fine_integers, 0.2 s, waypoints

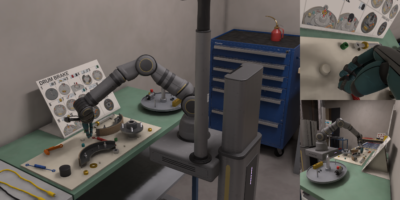R 478 239 898, 0 0 -100, 56 -83 0, 3, tips 13 30 104, 20 46 106, 5 45 105. Base. Camera -649 1283 1689, 55 -74 -38, -81 -58 -3
47844,23928,89814,-30017,-9152,31,323,1253,2983,10449,2049,4621,10588,464,4512,10509,0,0,0

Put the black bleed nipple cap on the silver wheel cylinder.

48315,18939,93801,-29544,-10676,-11,0,1375,3826,10210,1928,4168,10413,497,4180,10322,8,-18,0
